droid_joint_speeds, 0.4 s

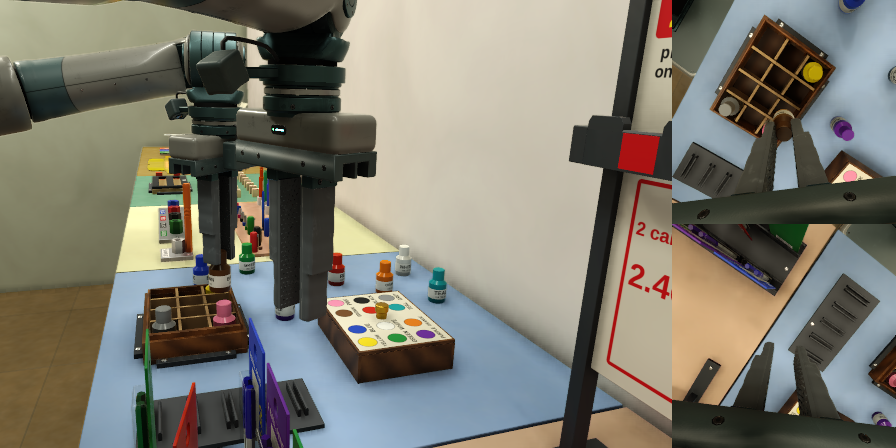R joints 113 49 -102 111 -75 90 -150, 554 -268 169, 0 0 -100, -50 87 0, 26. L joints 102 20 -92 114 -79 88 -129, 490 17 125, 0 0 -100, 68 73 0, 19. Torso joints 613. Base. Camera 476 -702 353, 24 94 -25, 97 -24 3

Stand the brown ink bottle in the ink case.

[0.00, 0.00, 0.00, 0.00, 0.00, 0.00, 0.00, 0.80, -0.12, 0.00, -0.08, 0.03, -0.15, -0.07, 0.03, 1.00, 0.000, 0.000, 0.000, 0.000]
